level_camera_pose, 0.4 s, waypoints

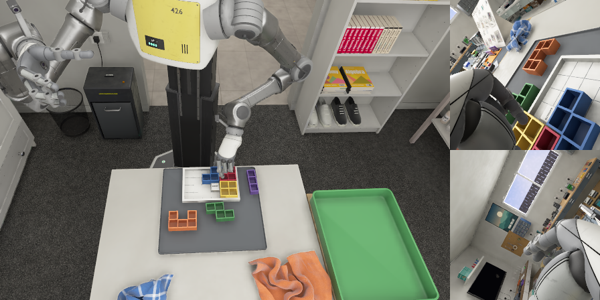R -278 412 504, 96 -14 -23, -23 4 -97, 104, tips 9 -10 133, 25 112 135, 7 113 135, -11 113 131. L 68 1011 686, 11 97 -20, 39 14 91, 27, tips 14 -21 134, 17 -81 135, 7 -47 78, -11 -44 71. Base. Camera 1087, 5 79 61, 100 -6 0
R430603376596486477477504403104t500500500i500500500m500500500r500500500 L517753421511597480539514591027t500500500i500500500m500500500r500500500 B500500500

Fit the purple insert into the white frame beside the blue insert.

R430603376596485477477504403104 L542755418519598493490509599027t501500500m500500502r500501501
